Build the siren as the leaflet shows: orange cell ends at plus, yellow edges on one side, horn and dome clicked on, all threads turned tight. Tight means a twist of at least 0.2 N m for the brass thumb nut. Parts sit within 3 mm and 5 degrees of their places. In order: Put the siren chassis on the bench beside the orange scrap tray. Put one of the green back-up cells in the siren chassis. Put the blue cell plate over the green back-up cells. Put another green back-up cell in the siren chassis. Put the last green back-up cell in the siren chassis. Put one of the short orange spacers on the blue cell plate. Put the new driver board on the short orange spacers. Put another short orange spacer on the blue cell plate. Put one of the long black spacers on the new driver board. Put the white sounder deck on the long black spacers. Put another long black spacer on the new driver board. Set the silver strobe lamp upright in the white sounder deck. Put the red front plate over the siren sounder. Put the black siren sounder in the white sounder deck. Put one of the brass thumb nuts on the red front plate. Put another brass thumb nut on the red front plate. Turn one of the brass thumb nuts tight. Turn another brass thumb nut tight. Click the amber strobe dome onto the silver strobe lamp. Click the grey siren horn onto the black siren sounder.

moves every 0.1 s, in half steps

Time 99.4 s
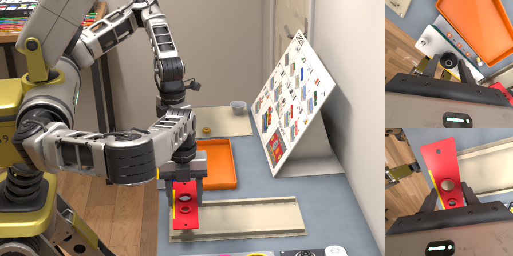C528 R487720561500600500600500503057e467649494 L480716627499600500553501415048e460641693

L500450500
R501500488 L505438496501484498500
R501500470e480498479 L512454486502452497500
R503500461 L519476479504426498500
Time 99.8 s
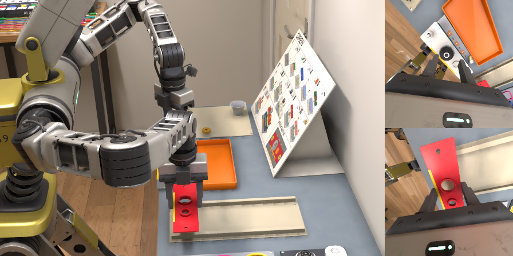C528 R487720557500600500600500503057e465649492 L482705625501600501571500429048e458636692

R501500467 L521490476504410498500e512470457
R501500477 L522498474504404498500
R501500484 L522500474507402497500
R501500491 L524500475506402499494
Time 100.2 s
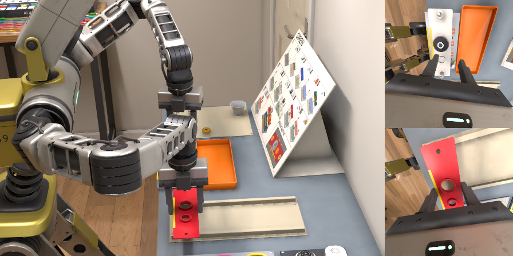C528 R487720553500600500600500503057e461649487 L486704620500600506600501492048e461630683

L521500476506400499500e511480452
L521500476504400501500e509480451
L521500473506402502500
L521500473505402503500
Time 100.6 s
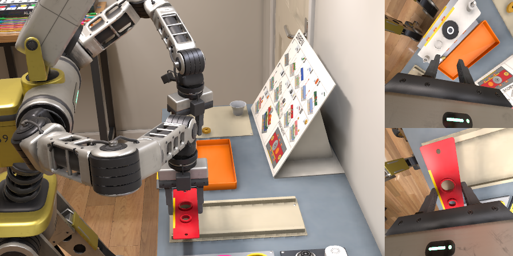C528 R487720552500600500600500503057e461649487 L491704614493599507580501560042e464627673

L519500472505402503500
L518508471503404502500
L513520470502408504500
L506532473501420503500e508504471
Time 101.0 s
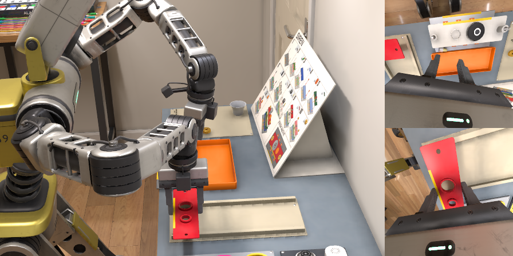C528 R487720552500600500600500503057e461649487 L494707608486599503523501597042e466627665

L500538478502442501500e506504477
L497534486500462500500e506504485
L497524491500478500500e505504493
L498514496500490500500e502502497
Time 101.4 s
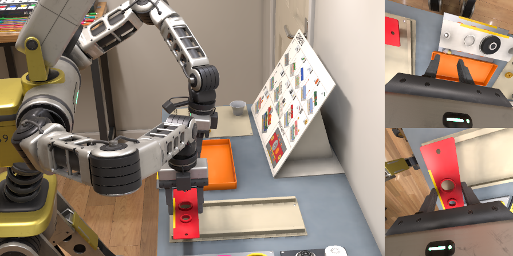C528 R487720552500600500600500503057e461649487 L494713605486599500497500600042e467628661

hold
hold
hold
L495524494499506494500
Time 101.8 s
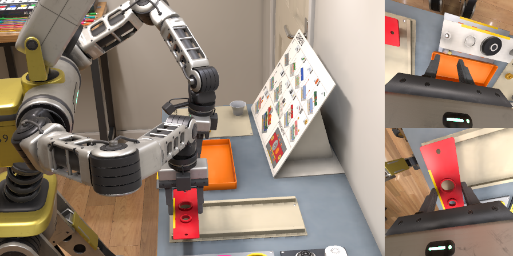C528 R487720552500600500600500503057e461649487 L493714605486599499497500600042e467628661

L490546490500510493500
L487552494501508496500
L494546498
L496542499
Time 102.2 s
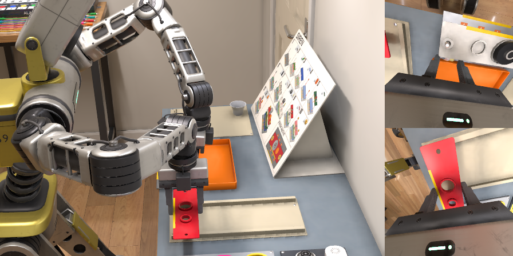C528 R487720552500600500600500503057e461649487 L491725604489599500502500600042e469631659

L497538501
L497528501
L499518502
L500510500
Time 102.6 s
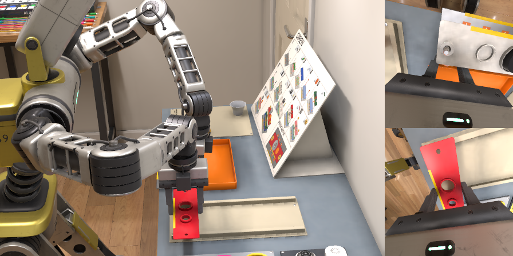C528 R487720552500600500600500503057e461649487 L491730604489599500502500600042e471635657

hold
L500502500
L500500500500500500484
hold
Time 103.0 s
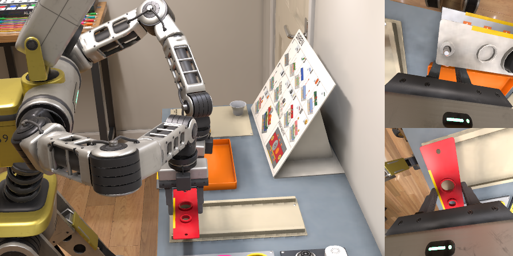C528 R487720552500600500600500503057e461649487 L491731604489599500502500600031e471635657

L500500500
hold
L500498500
L500486500
L502472501
L507462500
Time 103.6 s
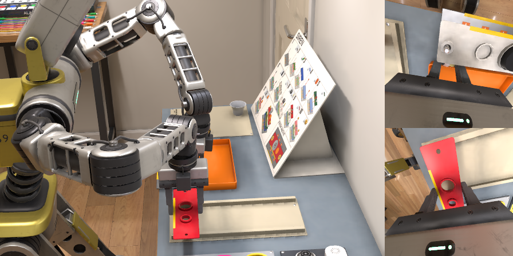C528 R487720552500600500600500503057e461649487 L491728604489599500502500600031e470633658

L513460499
L514462500
L512468501
L509478501
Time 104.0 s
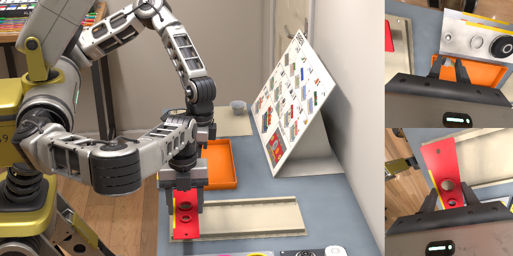C528 R487720552500600500600500503057e461649487 L494720604489599500502500600031e469631659

L504488501
L503494499
hold
hold
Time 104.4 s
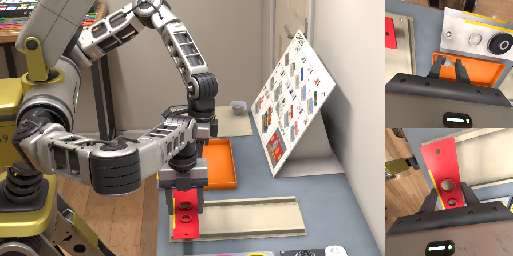C528 R487720552500600500600500503057e461649487 L495718604489599500502500600031e468630659

hold
hold
hold
L500502500
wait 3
L506502541500492500500
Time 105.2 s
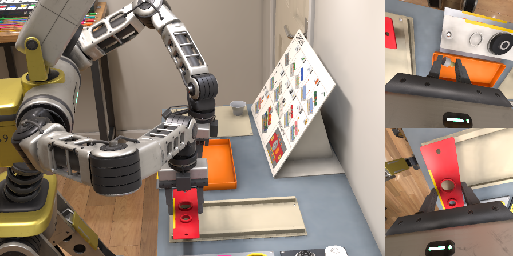C528 R487720552500600500600500503057e461649487 L495718604489599500502500600031e468630659

L511504583500484500500
L515504609500480500500e480508593
L515504617500480500500e477528608
L515504619500478500500e471542613
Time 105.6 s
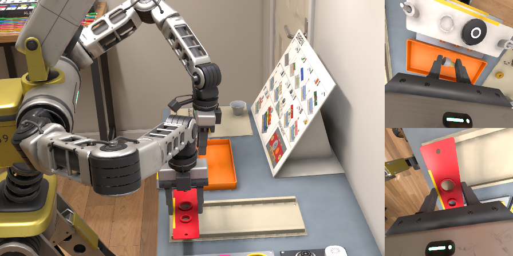C528 R487720552500600500600500503057e461650487 L498719625489599498489501599031e465632678

L516504622500478500500e463534601
L516506622502478501500e458536590
L516506622502478501500e456534579
L517506621500478500500e456540572
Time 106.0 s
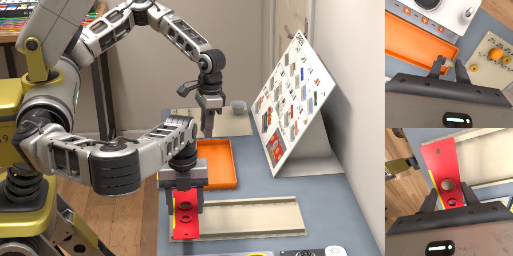C528 R487720552500600500600500503057e461649487 L501720651490599496472501596031e457641698

L517504621501478498500e455536562
L516506622503478499500
L516506618502480501500
L513514598500484500500e474526528
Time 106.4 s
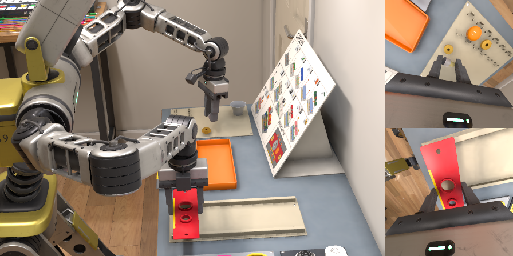C528 R487720552500600500600500503057e461649487 L505721677490599495457500590031e448647709

L510522574500488500500e484532520
L505532549503492499500
L504536529
L500536517500498500500
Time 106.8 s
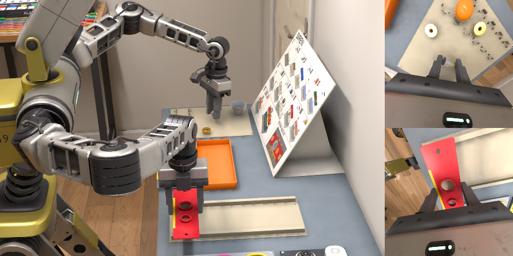C528 R487720552500600500600500503057e461649487 L507728689491599495452500587031e446653712

L499528509
L501518503
L502508501501500498511
L501504498
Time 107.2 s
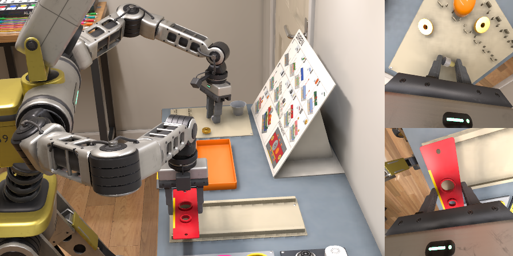C528 R487720552500600500600500503057e461649487 L507732690491599495451500587042e446654712

hold
hold
L500496500
L500470500
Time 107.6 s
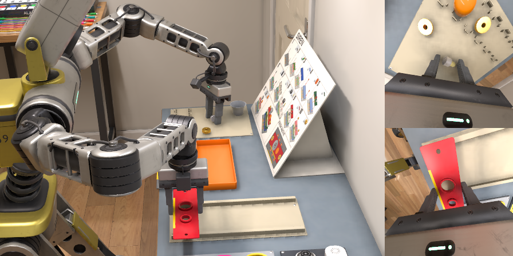C528 R487720552500600500600500503057e461649487 L507732690491599495451500587042e446654712

L500444500501504498500
L503448502504518491500
L504468505508536481500
L507486507509550472500
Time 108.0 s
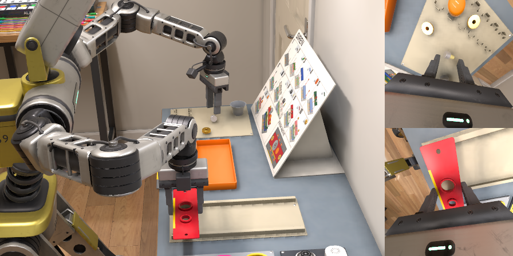C528 R487720552500600500600500503057e461649487 L507722690498600499463500593042e442651714

L507494507508558467490
L508498506505562465500
L508498503502562462500e438514530
L507498500497562462500
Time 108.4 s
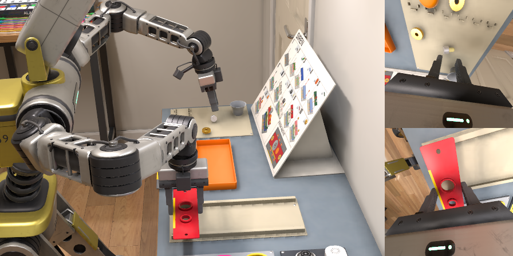C528 R487720552500600500600500503057e461649487 L509721691523597498507501600032e431653720

L507496497493562464500
L507496497488562465500
L503496495485562465500
L501496496483562469500
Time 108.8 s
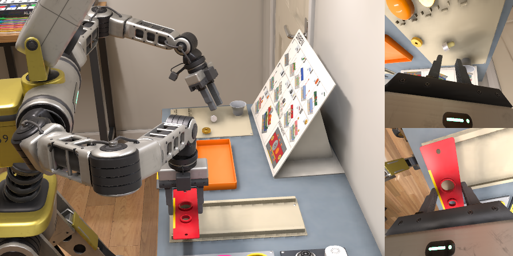C528 R487720552500600500600500503057e461649487 L510721691542587475551501586032e419659725

L499494494479562471500
L499494494475562473500
L497494493473562476500
L494492491470562480500
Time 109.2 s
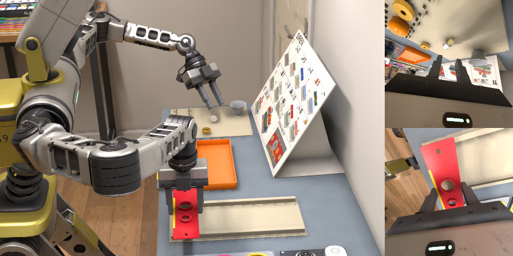C528 R487720552500600500600500503057e461649487 L510719690538572442583501556032e419664725

L493490493468560483500
L493490493473548486500
L495492494480534491500
L497496498486522495500
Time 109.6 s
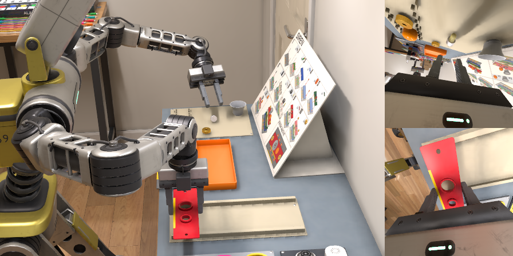C528 R487720552500600500600500503057e461649487 L508718689519555419597500523032e429668722

L497500501494512498500
L497500501498506499500
hold
L500500500
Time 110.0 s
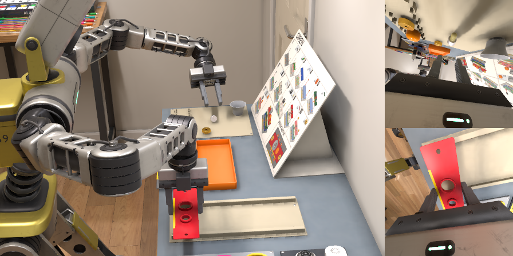C528 R487720552500600500600500503057e461649487 L508717689515552416598500517032e432669721

hold
hold
L498500499500504500500
L497500501500510500500
L498516499
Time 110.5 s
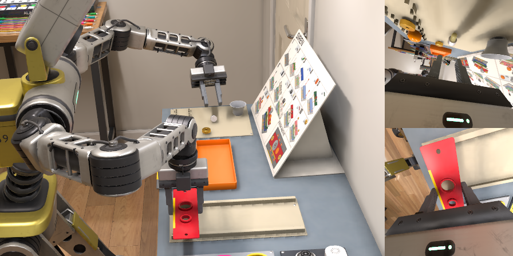C528 R487720552500600500600500503057e461649487 L508718689511552415599500513032e433669720

L498536499
L500546500
L502544501
L500536500
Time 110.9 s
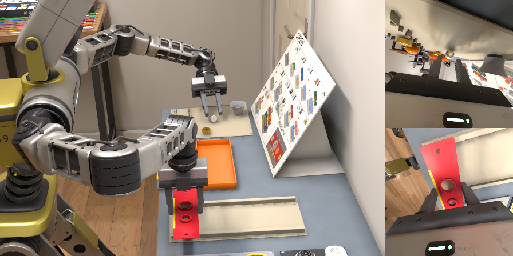C528 R487720552500600500600500503057e461649487 L507727689511552415599500513032e436672719

L499526502
L500516500
L500508500
hold
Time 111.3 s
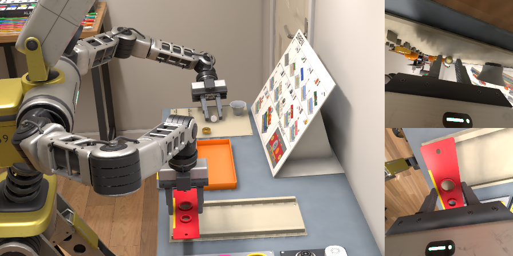C528 R487720552500600500600500503057e461649487 L507730689511552415599500513032e437674718

hold
L500500500500500500480
hold
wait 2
L500498500
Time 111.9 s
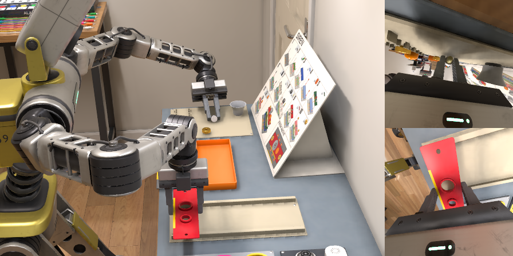C528 R487720552500600500600500503057e461649487 L507730689511552415599500513019e437674718

L500476500502500501493
L500452500503500502504
L500452500511500502500
L498468499521500502500
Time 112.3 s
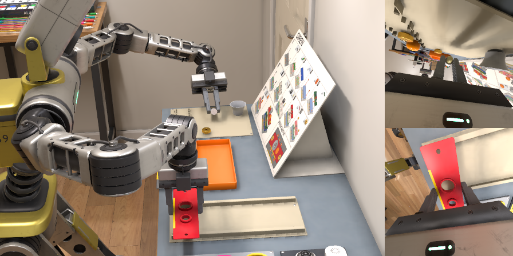C528 R487720552500600500600500503057e461649487 L507723689511555417599500513019e434670720

L499486497528500505500
L501500498533500505500
L501506498535502505500e501472503
L500506500535502505500
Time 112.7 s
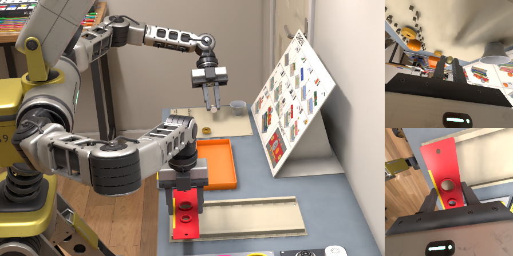C528 R487720552500600500600500503057e461649487 L507721688508573432599500513019e433665721

L500506500535500505500
L500506500535500505500
L500504500535500505500
L500504500535500505500
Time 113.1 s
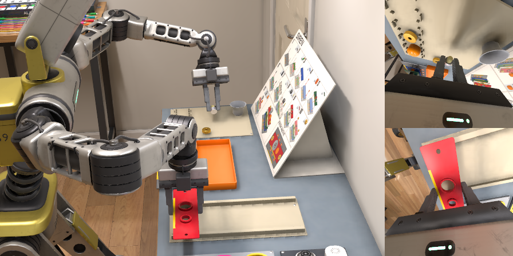C528 R487720552500600500600500503057e461649487 L507722688506588454599500513019e434660720

L499504502535500505500
L501502503535500505500e518472488
L501502503535500505500
L500502500535500505500
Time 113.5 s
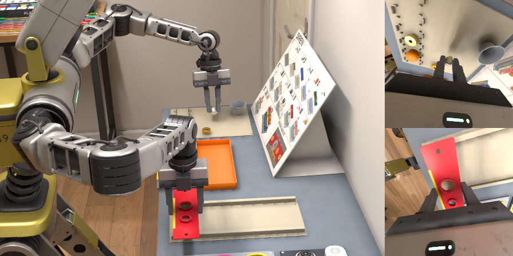C528 R487720552500600500600500503057e461649487 L507723689503598478599500513019e437655718

L499502502535500505500
L499500502535500505500
L499500502534500507500
L502500501535500505500
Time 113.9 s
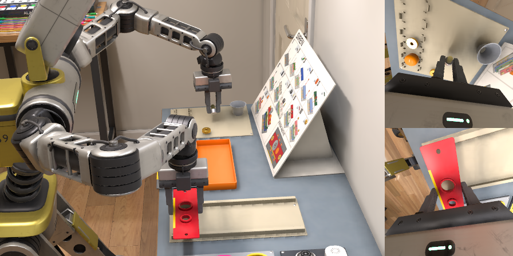C528 R487720552500600500600500503057e461649487 L507723689499600504599500513019e443651713

L501498503535500505500
L499496502535500505500
L499498502535500505500
L500498500535500505500e537498467
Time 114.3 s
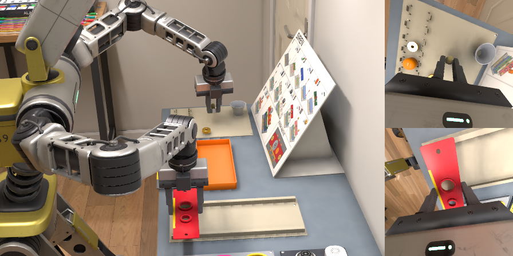C528 R487720552500600500600500503057e461649487 L507723689496595530599500513019e450648707

L500496500535500505500
L500496500535500505500
L500496500535500505500
L500496500534500507500
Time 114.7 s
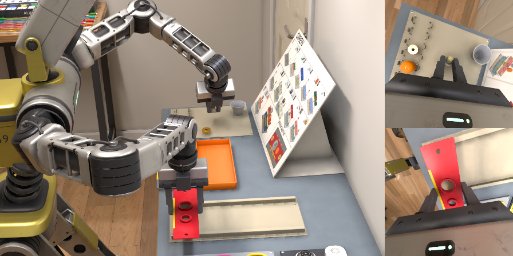C528 R487720552500600500600500503057e461650487 L507722689493584554599499513019e458647699

L500498500530500506500
L500502500527500504500
L500518500516500501500
L500532500506500502500
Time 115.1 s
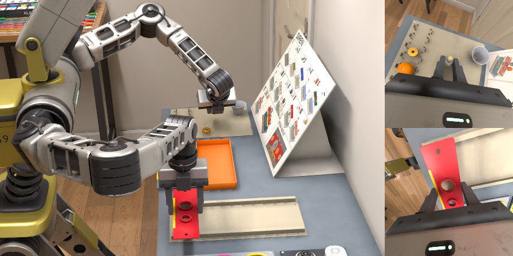C528 R487720552500600500600500503057e461650487 L507723689491572569599500513019e464649692

L499538502
L500532500
L500520500
L500508500500500500513
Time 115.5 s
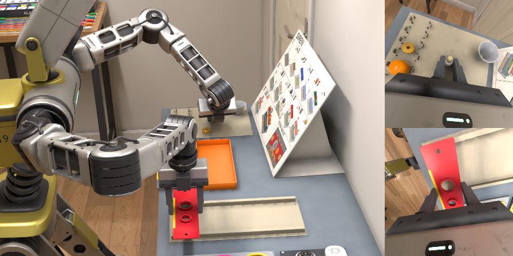C528 R487720552500600500600500503057e461650487 L507730689491572569599500513019e465653691

L500502500
L500498500
L500476500
L500450500
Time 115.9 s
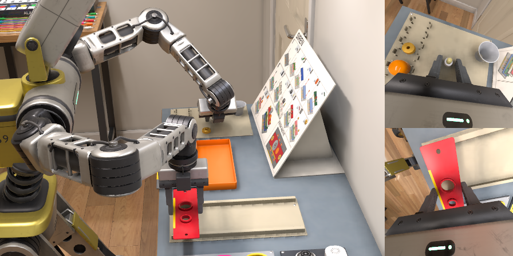C528 R487720552500600500600500503057e461650487 L507728689491571569599501513032e465652691

L500438500496500499500
L498442499489500498500
L500466500481500496500
L500490500472500495500
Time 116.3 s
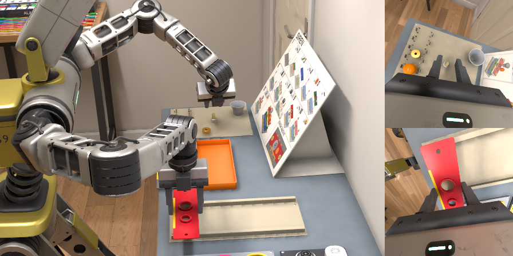C528 R487720552500600500600500503057e461650487 L507717689492577563599500513032e460646695

L500506500466500496500
L500508500465500495500
L500508500463500494500
L500506500465500495500
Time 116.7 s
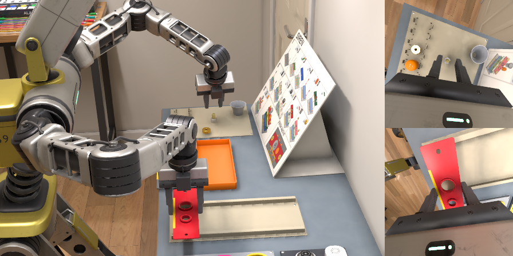C528 R487720552500600500600500503057e461650487 L507718689495591542599500513032e453647704

L500504500478500497500
hold
hold
hold
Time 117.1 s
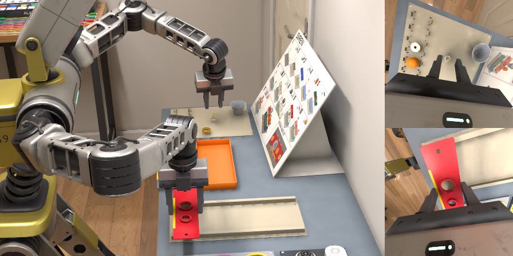C528 R487720552500600500600500503057e461650487 L507719689496595532599500513032e450648707

L500502500484500499500
L500504500469500496500
L500504500465500495500
L501504498467500495500
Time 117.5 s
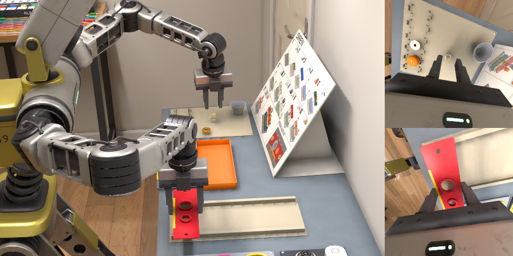C528 R487720552500600500600500503057e461650487 L507720689498599515599500513032e445650712

L501504498476500496500
L500502500482500498500
L498500499488500499500
L500500500493500500500
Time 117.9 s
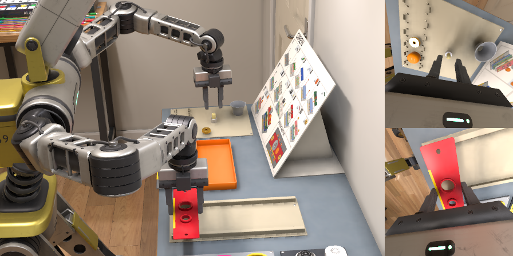C528 R487720552500600500600500503057e461650487 L507720689500600501599500513032e442653715

hold
hold
hold
L499510497
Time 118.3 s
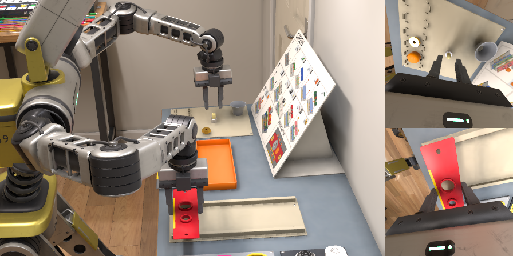C528 R487720552500600500600500503057e461650487 L507720689500600500599500513032e441653715

L499522497e504500498
L498536499
L500542500
L499538502
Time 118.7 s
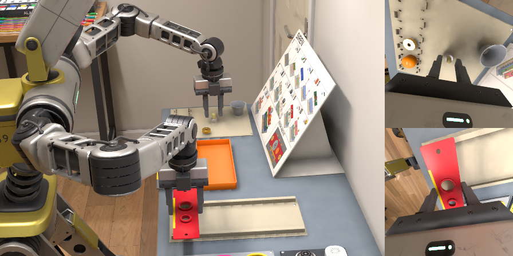C528 R487720552500600500600500503057e461649487 L507728689500600500599500512032e442655715

L500526500
L500514500
L500506500500500500480
hold
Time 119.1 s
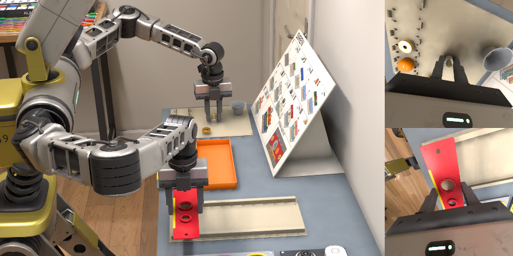C528 R487720552500600500600500503057e461649487 L507731689500600500599500513019e443656714

hold
hold
L499496494500502500500
L491478474500510500500
L482458449500518500504
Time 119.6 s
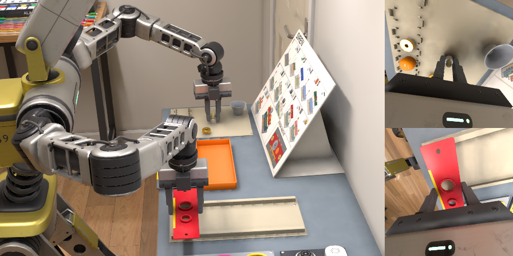C528 R487720552500600500600500503057e461649487 L506729686499600500600501510019e443655714

L472454418500528500500
L465460396500538500500e515474486
L460464385500542500500e521470480
L458466384500542500500e528470473
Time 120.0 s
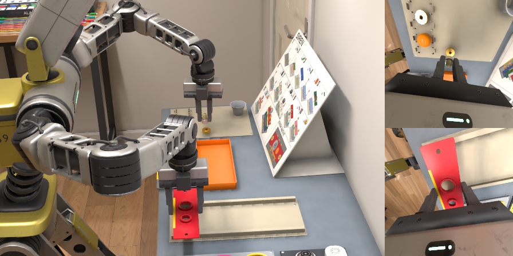C528 R487720552500600500600500503057e461649487 L499720666500600500599500484019e445650712

L458466384499542502500
L460466385499542502500
L461466384499542502500
L459468382497542501500
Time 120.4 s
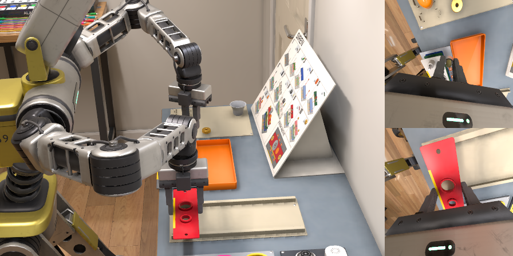C528 R487720552500600500600500503057e461649487 L490712642500600500589500454019e454645702

L460472385498542499500e547470431
L463476395500538500500
L470484416499530502500
L480492440499522502500
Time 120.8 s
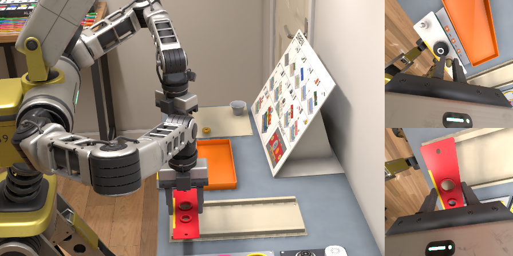C528 R487720552500600500600500503057e461649487 L482707620500600500573500432019e463639688

L488496465498514499500
L494498481
L498504492500502500500
L501510498
